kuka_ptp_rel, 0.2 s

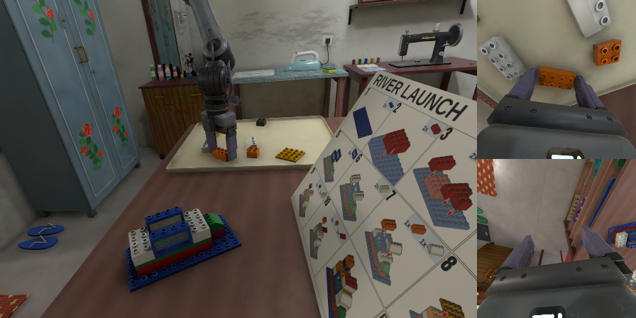R joints -22 5 -15 119 -15 -97 31, 280 -146 212, 0 0 -100, 0 100 0, 94. L joints -40 25 -2 94 -27 -47 -27, 116 350 24, 0 0 -100, 91 42 0, 75. Torso joints 663. Base. Camera 809 172 351, -85 28 -45, 35 93 -9

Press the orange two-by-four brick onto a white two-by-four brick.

L: GRIP(51.2)
